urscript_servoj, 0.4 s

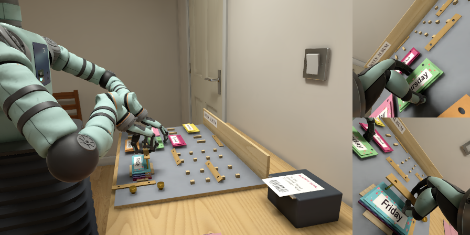R joints 33 42 -57 130 50 -122 119, 376 -139 72, 2 -5 -100, 99 -12 2, 5, tips 15 25 90, 15 51 92, 4 34 54. L joints 57 40 -79 108 45 -85 109, 450 74 29, 0 0 -100, -99 11 0, 67, tips 13 1 104, 18 -79 105, 3 -79 105. Torso joints 291. Base. Camera 271 -861 392, 27 92 -27, 96 -29 -4
servoj([0.5720, 0.7278, -0.9991, 2.2677, 0.8664, -2.1246, 2.0811]) # right
rq_move(239) # right
set_thumb([0.015, 0.025, 0.090]) # right
set_index([0.015, 0.051, 0.092]) # right
set_middle([0.004, 0.034, 0.054]) # right
servoj([0.9882, 0.6935, -1.3750, 1.8785, 0.7888, -1.4831, 1.9044]) # left
rq_move(43) # left
set_thumb([0.013, 0.001, 0.104]) # left
set_index([0.018, -0.079, 0.105]) # left
set_middle([0.003, -0.079, 0.105]) # left
set_torso([0.291])
set_base([0.000, 0.000, 0.0000])

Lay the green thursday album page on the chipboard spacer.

servoj([0.5698, 0.7259, -1.0056, 2.2594, 0.8561, -2.1188, 2.0768]) # right
rq_move(255) # right
set_thumb([0.015, 0.030, 0.088]) # right
set_index([0.016, 0.046, 0.089]) # right
rq_move(41) # left
set_index([0.018, -0.080, 0.105]) # left
set_base([0.000, 0.000, 0.0001])
